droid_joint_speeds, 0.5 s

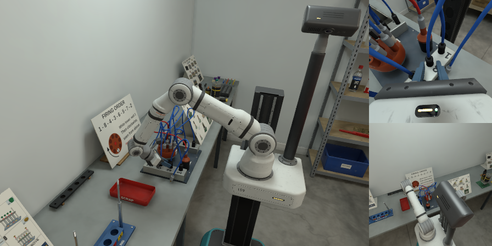R joints 82 58 93 -29 74 163, 20 -442 885, -54 54 -64, 71 70 0, 29. Torso joints 589. Base. Camera 1104 -61 1716, -86 -24 -45, -30 95 6

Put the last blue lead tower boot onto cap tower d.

[-0.09, -0.38, 0.26, 0.64, -0.57, -0.69, 0.73, 0.000, 0.000, 0.000, 0.000]
